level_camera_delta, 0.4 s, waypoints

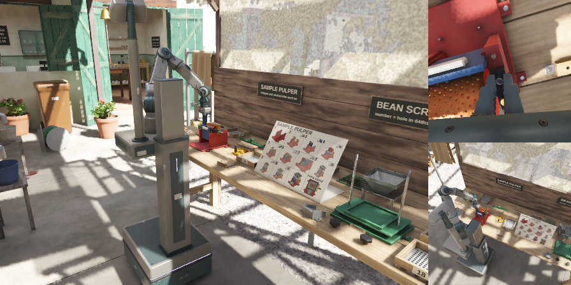R -62 513 1984, 0 100 0, -41 0 91, 9. Base. Camera 652, 0 31 95, 100 0 0

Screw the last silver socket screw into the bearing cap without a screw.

R499501500500499500515 B500500500
